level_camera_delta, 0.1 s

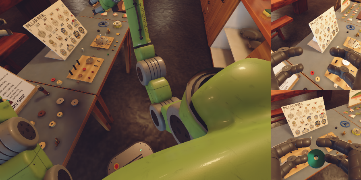R -183 253 654, -65 50 57, 66 0 75, 8, tips 18 -16 128, 18 8 127, -18 24 130, -18 -23 130. L -553 252 435, -31 50 81, 93 -1 36, 46, tips 18 31 131, 18 -31 131, -18 -31 131, -18 31 131. Base. Camera 1461, 0 85 53, 100 0 0

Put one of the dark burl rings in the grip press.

R500500500500500500499t500500500i500499500m500491497r500509496 L500500500500500500501t500500500i500500500m500500500r500500500 B500500573
